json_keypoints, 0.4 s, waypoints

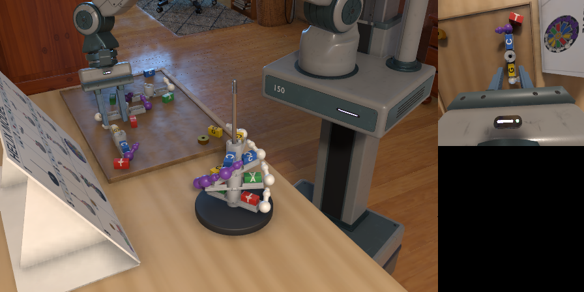R 561 -252 65, 12 29 -95, 92 -40 0, 33. Camera 1116 574 598, -63 -57 -54, -67 75 -1
{"arm": {"points": [545.9, -286.4, 179.3, 536.4, -241.4, 65.4, 584.9, -262.8, 65.2]}}

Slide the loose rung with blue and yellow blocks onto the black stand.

{"arm": {"points": [545.8, -285.6, 138.0, 536.5, -241.2, 23.7, 585.0, -262.6, 23.8]}}
